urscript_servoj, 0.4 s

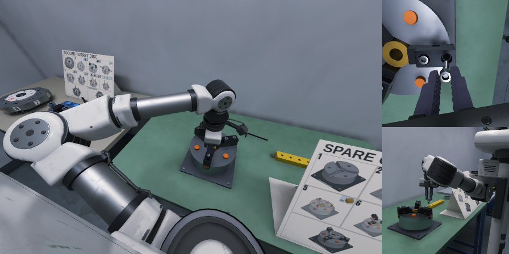R joints -85 109 70 135 63 90 -155, 545 65 220, 0 0 -100, -98 -20 0, 15. Torso joints 669. Base. Camera 247 29 614, 67 25 -70, 35 -94 0
servoj([-1.4816, 1.8937, 1.2217, 2.3489, 1.1028, 1.5791, -2.6967])
rq_move(220)
set_torso([0.669])
set_base([0.000, 0.000, 0.0000])

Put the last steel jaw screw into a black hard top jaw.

servoj([-1.4792, 1.8876, 1.2443, 2.3647, 1.1228, 1.5623, -2.7063])
rq_move(254)
set_base([0.000, 0.000, -0.0001])
